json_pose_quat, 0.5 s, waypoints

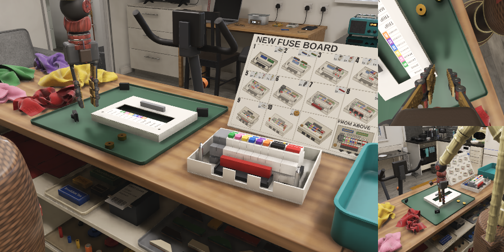R 451 204 86, 0 -2 -100, -99 15 0, 28. Base. Camera 25 -811 480, 58 70 -42, 77 -63 0
{"arm": {"position": [0.451, 0.204, 0.086], "rotation": [0.007, 0.652, -0.758, 0.005], "gripper": 0.028}, "base": [0.000, 0.000, 0.000]}

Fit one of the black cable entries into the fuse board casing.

{"arm": {"position": [0.435, 0.285, 0.081], "rotation": [0.005, 0.621, -0.784, -0.001]}}
